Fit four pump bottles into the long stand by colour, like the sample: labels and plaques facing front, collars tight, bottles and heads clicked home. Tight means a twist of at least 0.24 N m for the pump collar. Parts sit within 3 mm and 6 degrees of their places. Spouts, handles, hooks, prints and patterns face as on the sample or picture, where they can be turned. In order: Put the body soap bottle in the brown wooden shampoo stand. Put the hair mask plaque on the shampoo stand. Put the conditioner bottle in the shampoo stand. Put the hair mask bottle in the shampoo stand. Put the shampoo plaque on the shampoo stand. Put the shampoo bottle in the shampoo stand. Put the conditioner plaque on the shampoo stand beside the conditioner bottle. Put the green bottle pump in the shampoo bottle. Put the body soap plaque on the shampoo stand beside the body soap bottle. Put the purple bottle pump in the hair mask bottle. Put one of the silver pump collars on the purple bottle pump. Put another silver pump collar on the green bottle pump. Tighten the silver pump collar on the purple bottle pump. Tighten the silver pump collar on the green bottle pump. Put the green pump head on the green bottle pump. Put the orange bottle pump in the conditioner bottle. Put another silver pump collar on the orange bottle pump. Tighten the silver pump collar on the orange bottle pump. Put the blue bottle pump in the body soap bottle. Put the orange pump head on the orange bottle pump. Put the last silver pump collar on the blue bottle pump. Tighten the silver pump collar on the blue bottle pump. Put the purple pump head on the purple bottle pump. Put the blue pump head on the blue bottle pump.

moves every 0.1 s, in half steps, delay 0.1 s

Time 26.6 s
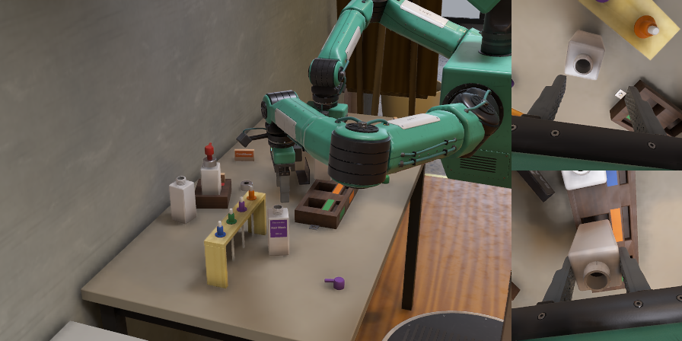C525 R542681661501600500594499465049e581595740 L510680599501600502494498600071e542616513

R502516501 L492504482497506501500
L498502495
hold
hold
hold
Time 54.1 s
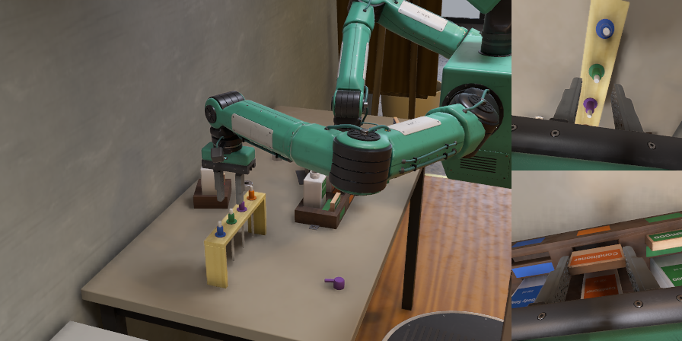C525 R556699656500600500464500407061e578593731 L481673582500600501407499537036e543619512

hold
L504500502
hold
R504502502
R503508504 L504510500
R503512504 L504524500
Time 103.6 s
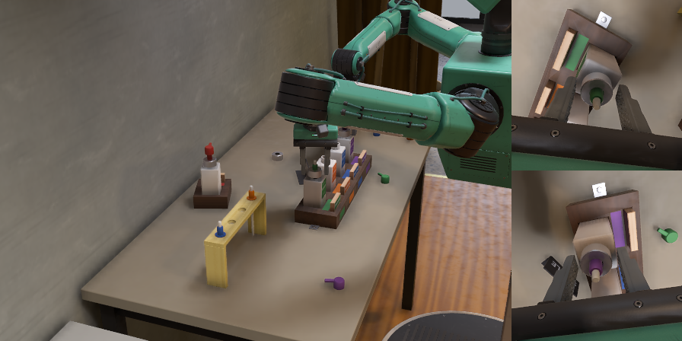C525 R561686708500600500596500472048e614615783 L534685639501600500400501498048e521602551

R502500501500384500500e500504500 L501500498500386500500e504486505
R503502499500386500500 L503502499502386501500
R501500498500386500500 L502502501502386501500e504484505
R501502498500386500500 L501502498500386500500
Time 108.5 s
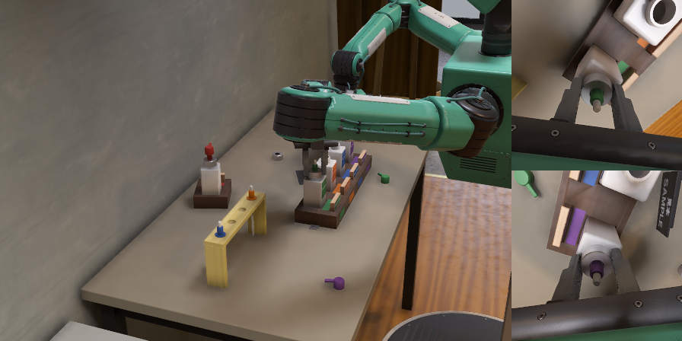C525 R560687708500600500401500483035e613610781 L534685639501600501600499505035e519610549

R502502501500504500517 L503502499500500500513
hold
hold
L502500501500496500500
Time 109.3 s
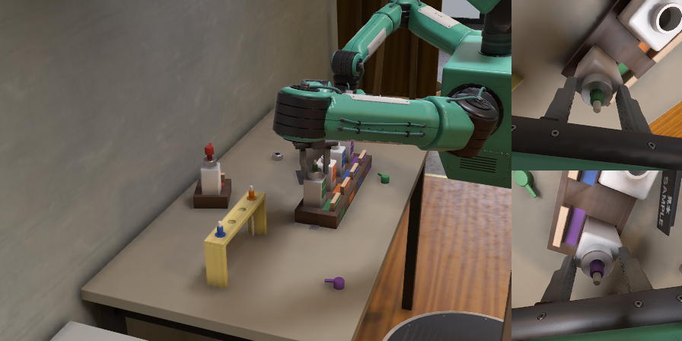C525 R561687708500600500401500485052e613610781 L534685639501600501598499521048e519610549

R501468498 L503502499500392500500e502490505
R504452497 L501500498500388500500
R511438492500496500500 L502500501500390500500e502486505
R522432485500490500500 L503502499500390500500
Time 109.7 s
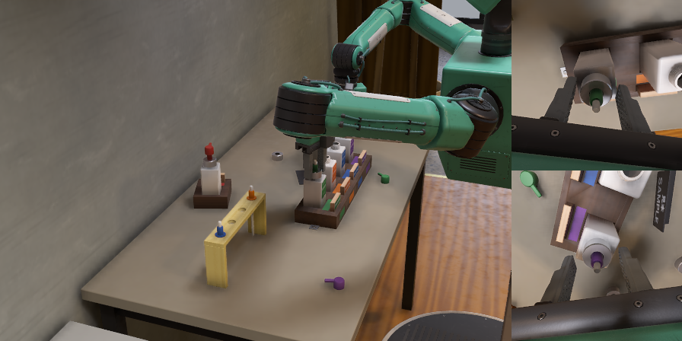C525 R561681708500600500401500485052e615607781 L534685639500600501556499583048e520608550

R536446472500482500500 L503502499500388500500
R548470462500476500494 L501500498500388500500e502488501
R560502453500472500500 L500500500500388500500
R566530449500468500500e481500490 L502500501502390501500e503486504
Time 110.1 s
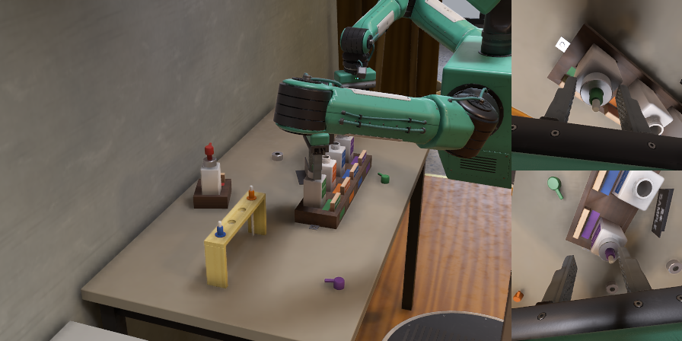C525 R567669703499600500404499473046e617601780 L534686639501600501479500598048e520606550

R567556448500468500500e470512488 L503502499502388501500
R562570452500470500500e461524483 L501502498500388500500
R554580459498474499500e457536483 L501502498500390500500
R546586466498478499500 L502500501502390501500
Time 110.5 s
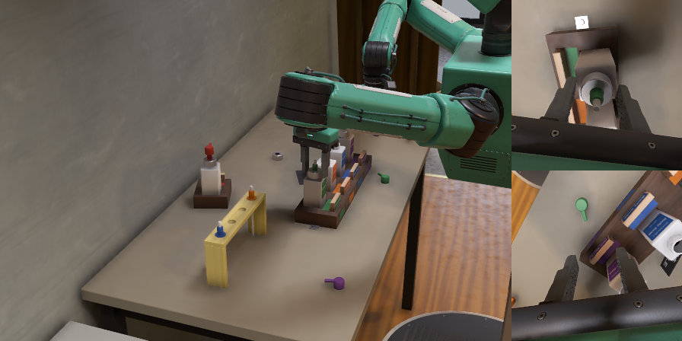C525 R581679692499600500412499452046e611603777 L534686639501600500415500552048e521604551

R535588473500484500500 L502500501502390501500e504486502
R527586480500488500500 L503502499500390500500
R515572490 L503502499500388500500e503486506
R506558497 L502500501500388500500
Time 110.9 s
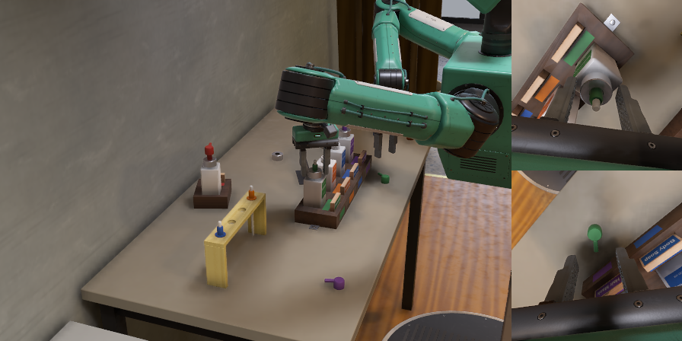C525 R588697686499600500419500441046e601613774 L534686639501600500403501475048e521601552

R503536499 L503500499500390500500e503486506
R503522499 L501502498500388500500
R500510500 L501500498502390501500e505484503
L503500499502394501500
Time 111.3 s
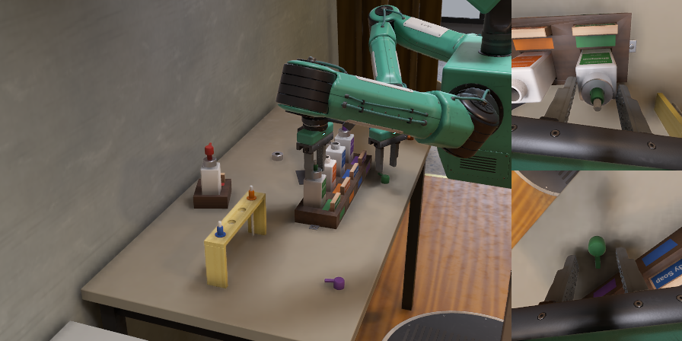C525 R589705686499600500419499441046e599620773 L534686639501600500452501412048e522599553

R503502499 L503500499500412500500
L502502501500434500500e502490508
L502502501500464500500
hold
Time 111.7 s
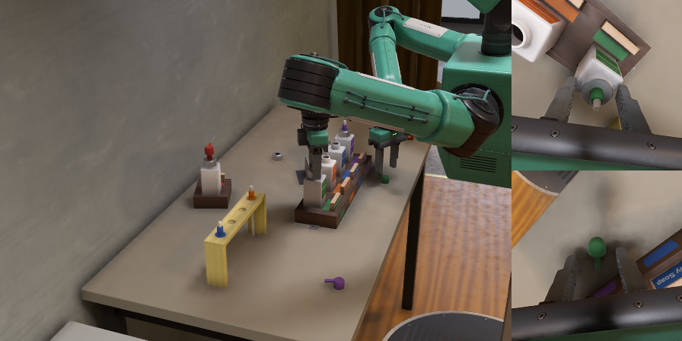C525 R589706686500600500419499441046e599620773 L534686639501600501518501402048e523596554

L503500499500498500500
L501502498500500500477
hold
hold
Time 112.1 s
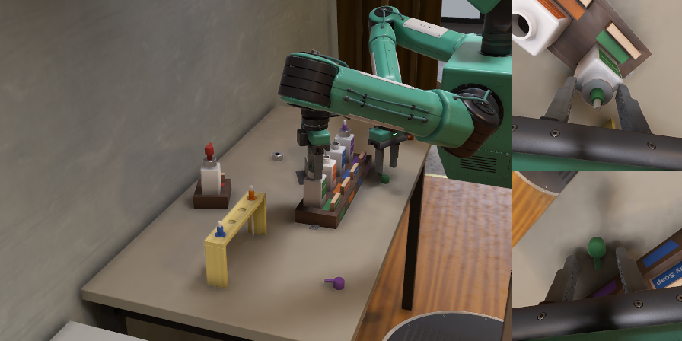C525 R589706686499600500419499441046e599620773 L534686639501600501520501402038e523596553

L502500501
hold
hold
R502510501500506500500 L502500501500522500500
R502520501500512500500 L502502501500548500500
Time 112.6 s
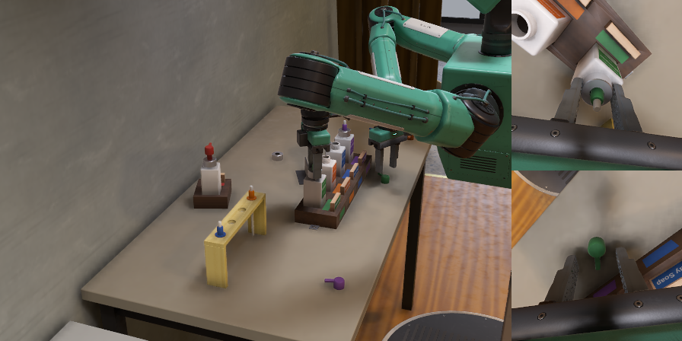C525 R589706686499600500419499441046e599620773 L534686639501600501519501402034e523596553

R500534500502518501500 L502502501500576500500
R500542500501520503500e489528494 L502502501500598500500e496510498
R500538500499514502500 L502502501500608500500
R502526501500506500460 L502504501500610500500
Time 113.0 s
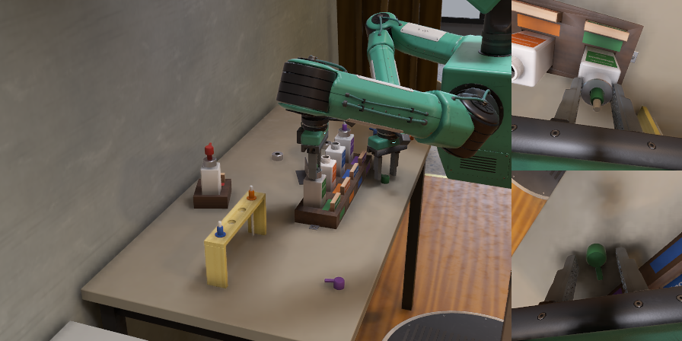C525 R589714686499600500412499452046e597626772 L534686639501600501452501412034e522599553

R502514501500502500460 L503504499500612500500e496514498
R503506499500500500460 L503504499500612500500
R503504499500500500476 L502504501500610500500
L502504501500608500500e496512498
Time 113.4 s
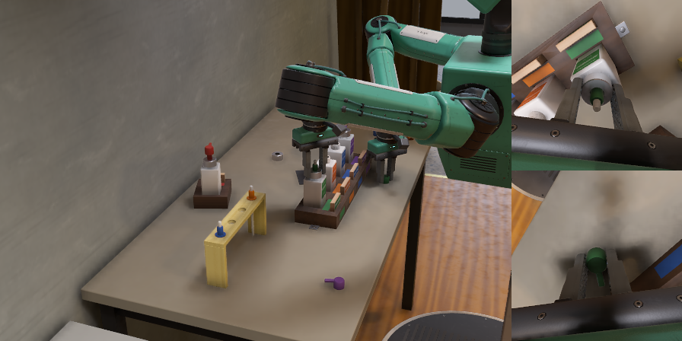C525 R589715686499600500412499453023e597627772 L534686639501600501406501465034e521601552

L502504501500612500500
L502504501500610500500
L502504501500610500500e496510498
L502504501500610500500
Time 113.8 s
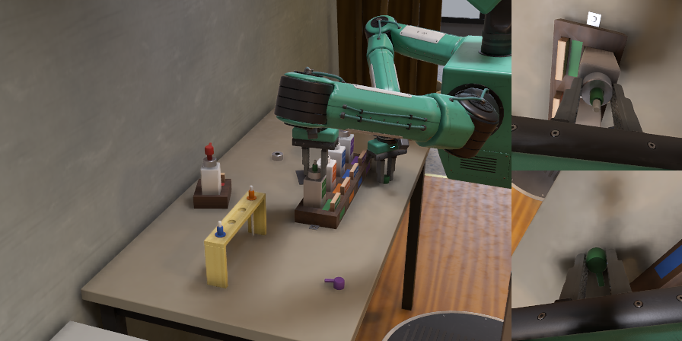C525 R589715686499600500412499453023e597628772 L534686639501600501413501550035e520604551

L500504500500616500500e498508499
L501504498500614500500
L500504500500614500500
L500504500500616500500e497510496
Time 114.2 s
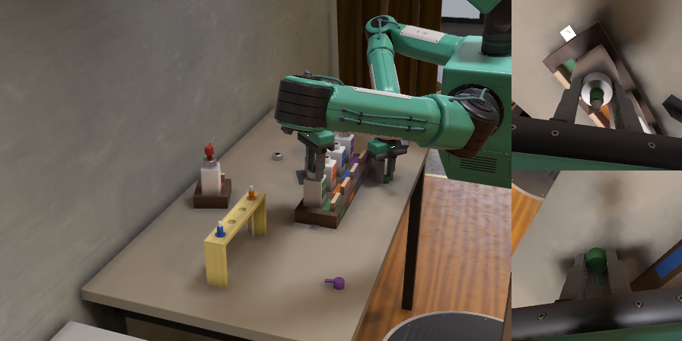C525 R589715686499600500412499453023e597628772 L534686639501600501476500597036e520607551

L500502500500614500500
L502502501500614500500
L502502501500614500500e498508499
L502502501500610500500
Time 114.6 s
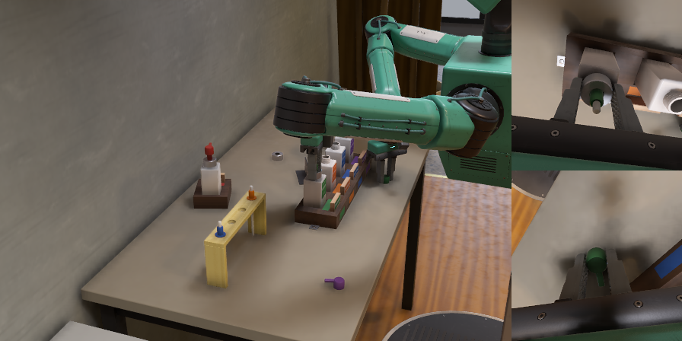C525 R589715686499600500412499453023e597628772 L534686639501600501554499584036e520608550

L502502501502592501500
L503502499502566501500
L503502499500536500500e500498500
hold
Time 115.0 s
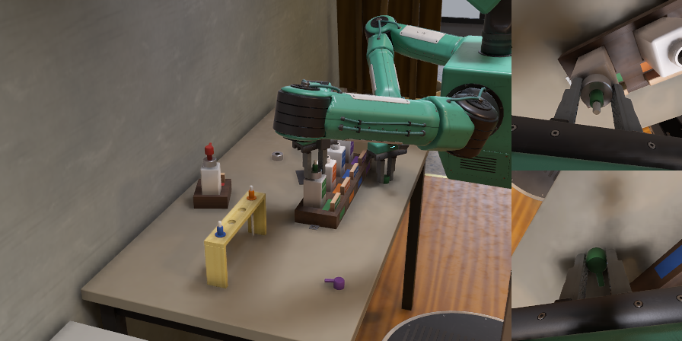C525 R589715686499600500412499453023e597628772 L534686639501600502585498552035e519610549

hold
L502502501500506500500
hold
R502502501 L503502499500506500517
R500490500
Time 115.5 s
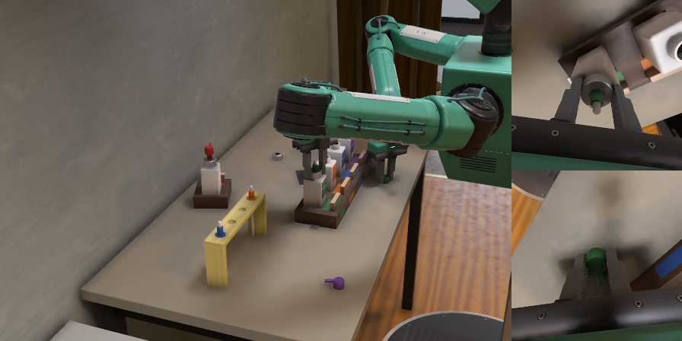C525 R589715686499600500412499453023e597628772 L534686639501600501587499549035e519609550

R501474498500496500500
R495446493502486501500e501454498
R486420488502470501500e500430491
R476396478500450500500e501418482
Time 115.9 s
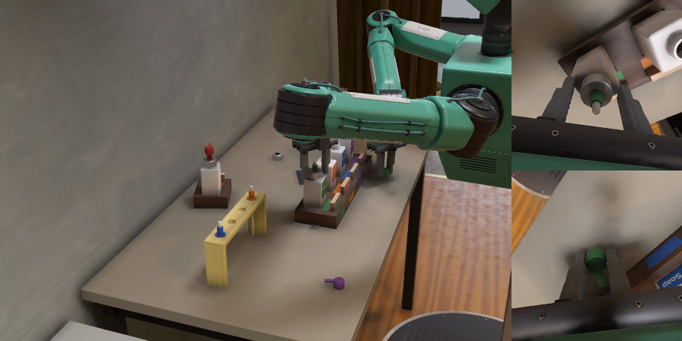C525 R588707685499600500415499447023e597623772 L534686639501600501588498548052e520609550

R468384471500432500500e503414479 L502500501
R462382466501420498500 L502496501
R456380460501410498500 L502486501
R457392458501408498500 L501472498
